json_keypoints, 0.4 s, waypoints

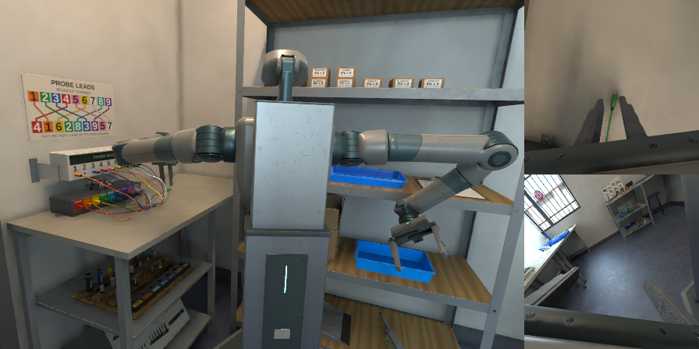R -118 -427 820, -89 31 -33, 45 66 -60, 128. L 678 551 845, 21 -2 -98, -8 -100 0, 31. Base. Camera -889 128 1235, 98 -7 -20, -6 -100 4
{"right": {"points": [-10.9, -464.4, 859.4, -151.3, -476.6, 863.8, -84.6, -378.3, 775.5]}, "left": {"points": [653.3, 553.0, 962.8, 676.1, 525.1, 845.5, 680.2, 576.2, 845.3]}, "base": [0.0, 0.0, 0.000]}

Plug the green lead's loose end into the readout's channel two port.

{"right": {"points": [-11.0, -464.2, 859.5, -151.4, -476.5, 863.8, -84.6, -378.1, 775.6]}, "left": {"points": [653.9, 552.5, 946.9, 675.9, 523.8, 829.7, 682.1, 574.8, 829.6]}, "base": [0.0, 0.1, 0.000]}
